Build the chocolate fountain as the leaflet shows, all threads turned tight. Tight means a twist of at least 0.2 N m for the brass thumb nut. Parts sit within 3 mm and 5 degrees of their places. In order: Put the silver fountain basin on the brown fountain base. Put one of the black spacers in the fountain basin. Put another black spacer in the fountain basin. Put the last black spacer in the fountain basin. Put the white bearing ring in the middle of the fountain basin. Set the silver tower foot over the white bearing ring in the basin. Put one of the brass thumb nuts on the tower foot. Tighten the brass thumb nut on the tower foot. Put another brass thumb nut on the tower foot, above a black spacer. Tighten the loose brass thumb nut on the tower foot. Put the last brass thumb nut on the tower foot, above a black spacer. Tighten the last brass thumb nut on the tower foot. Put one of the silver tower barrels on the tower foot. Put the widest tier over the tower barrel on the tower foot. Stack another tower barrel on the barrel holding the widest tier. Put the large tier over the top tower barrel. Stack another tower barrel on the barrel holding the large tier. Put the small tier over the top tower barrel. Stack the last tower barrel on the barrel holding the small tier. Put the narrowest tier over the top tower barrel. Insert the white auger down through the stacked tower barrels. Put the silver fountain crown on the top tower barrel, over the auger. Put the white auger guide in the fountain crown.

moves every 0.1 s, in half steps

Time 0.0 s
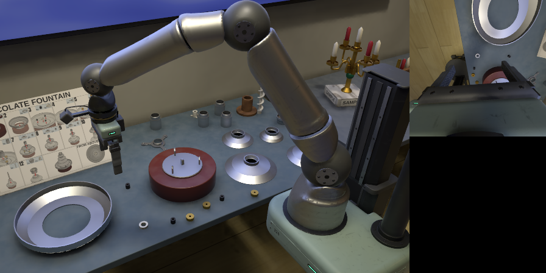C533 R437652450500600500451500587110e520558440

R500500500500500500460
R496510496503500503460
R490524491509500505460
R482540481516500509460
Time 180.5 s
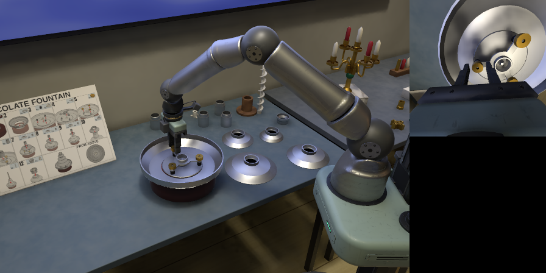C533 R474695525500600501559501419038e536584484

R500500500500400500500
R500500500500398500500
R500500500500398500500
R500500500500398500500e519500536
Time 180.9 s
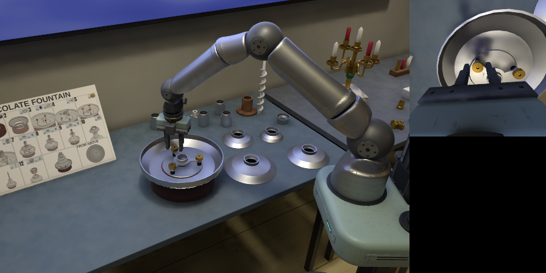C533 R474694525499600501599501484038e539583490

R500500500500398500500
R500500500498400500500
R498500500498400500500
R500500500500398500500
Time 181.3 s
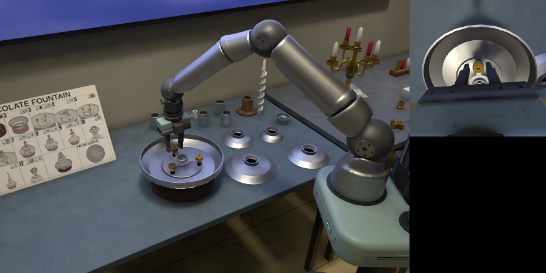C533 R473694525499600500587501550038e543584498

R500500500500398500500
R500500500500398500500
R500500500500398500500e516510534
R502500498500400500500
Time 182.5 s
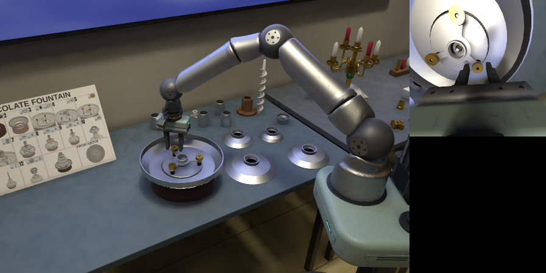C533 R474694525501600499401501516038e552592516

R500500502500398500500e513520527
R500500500500398500500
R502502500500400500500
R500500500500400502500
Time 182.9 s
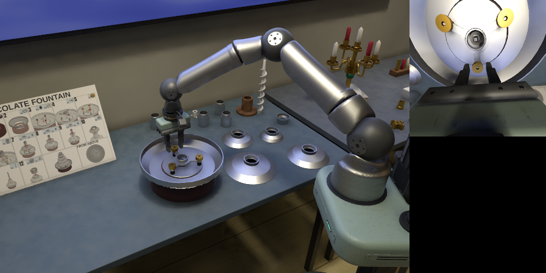C533 R474694525501600500419501442038e554596521

R500500500500406500500
R500500500500442500500
hold
R500500500500498500500
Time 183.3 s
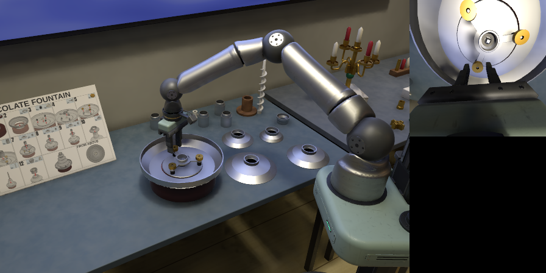C533 R474694525501600500444501417038e556598524

hold
R500500500500500500474
hold
hold
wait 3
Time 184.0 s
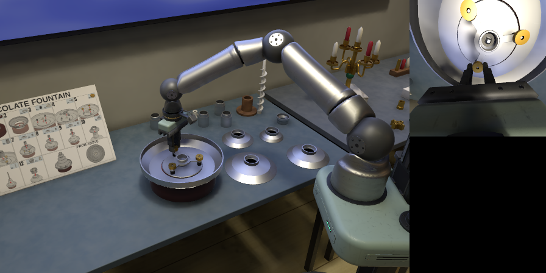C533 R474694525501600501445501417023e556598524

R500500498500546500500e498498498
R500500498500590500500
R500500498500604500500
R500500498500606500500
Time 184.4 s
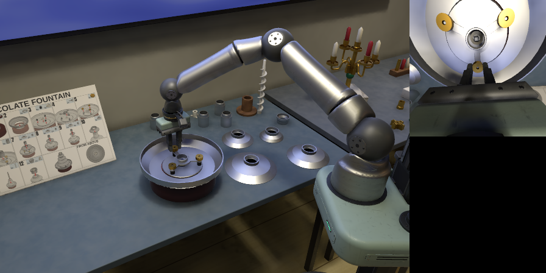C533 R474694525501600500410501457023e554596521

R500500498500608500500
R500500498500606500500
R500500498500606500500
R498500498500608500500e490484478
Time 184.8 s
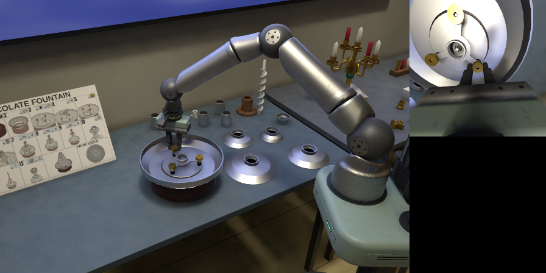C533 R474694525501600500404501527023e552591515

R498500498500606500500
R498500498500606500500
R498500498500606500500
R498500498500606500500
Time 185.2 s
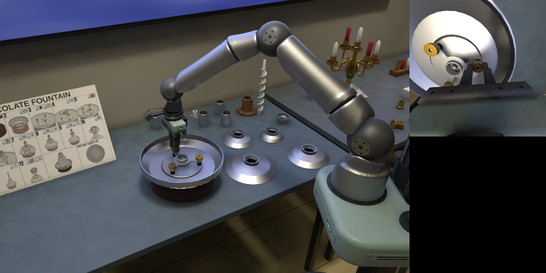C533 R474694525500600499464501593023e549588510

R498500498500606500500
R498500498500606500500
R498500500500606500500e487490473
R498500500500606500500
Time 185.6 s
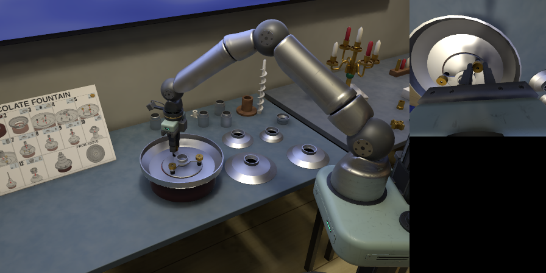C533 R474694525500600499543501590023e545585503

R498500500500606500500
R498500500500606500500
R498500500500606500500
R498500500500606500500
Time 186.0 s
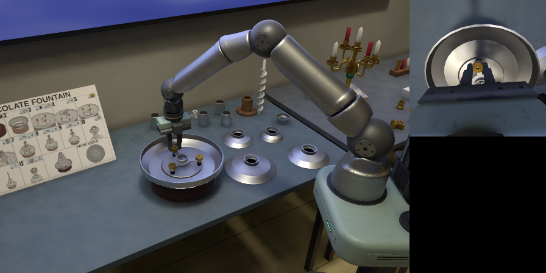C533 R474694525499600500595501530023e542583496

R498500500502606500500e485498471
R498500500502606500500
R500500500500606500500
R500500500500606500500
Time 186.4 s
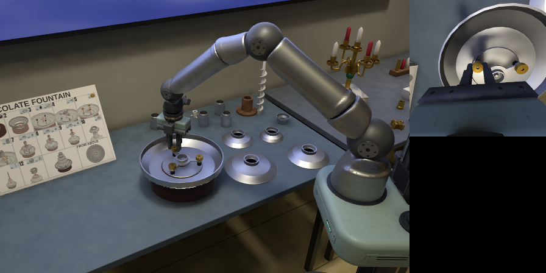C533 R474695525500600501587500451023e538583489

R500500500500606500500
R500498500500604500500
R500498500500606500500
R500498500500602500500
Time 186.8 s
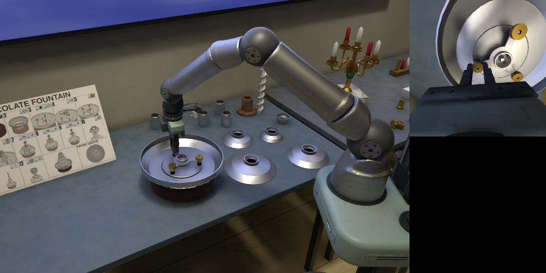C533 R474695525500600500524500403023e534584482

R500498500500584500500
R500498500500564500500e493504486
R500498500500556500500
R500498500500554500500
